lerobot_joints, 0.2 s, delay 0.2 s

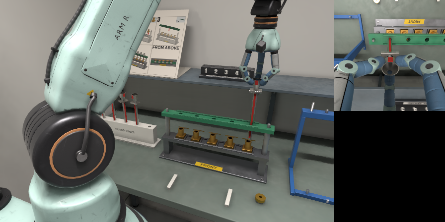R joints 29 24 81 2 70 -90, 477 -261 342, 1 -1 -100, 50 86 0, 21, tips 0 -17 145, 17 10 145, -16 10 146. Torso joints 315. Base. Camera -235 -282 558, 82 37 -42, 40 -92 -3
{"j1.pos": 29.3, "j2.pos": 24.4, "j3.pos": 81.3, "j4.pos": 2.4, "j5.pos": 69.6, "j6.pos": -89.9, "grip.pos": 15, "thumb_x.pos": 0.0, "thumb_y.pos": -16.8, "thumb_z.pos": 145.2, "index_x.pos": 16.5, "index_y.pos": 9.8, "index_z.pos": 145.3, "middle_x.pos": -16.4, "middle_y.pos": 10.0, "middle_z.pos": 145.6, "t1.pos": 315.1, "forward.pos": 0.0, "left.pos": 0.0, "turn_left.pos": 0.0}

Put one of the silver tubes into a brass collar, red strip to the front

{"j1.pos": 29.0, "j2.pos": 27.2, "j3.pos": 86.8, "j4.pos": 2.5, "j5.pos": 61.2, "j6.pos": -89.9, "grip.pos": 4, "thumb_x.pos": 0.0, "thumb_y.pos": 6.2, "thumb_z.pos": 131.9, "index_x.pos": -15.3, "index_y.pos": -5.7, "index_z.pos": 122.3, "middle_x.pos": 15.4, "middle_y.pos": -6.4, "middle_z.pos": 123.6, "t1.pos": 315.1, "forward.pos": 0.0, "left.pos": 0.0, "turn_left.pos": 0.0}
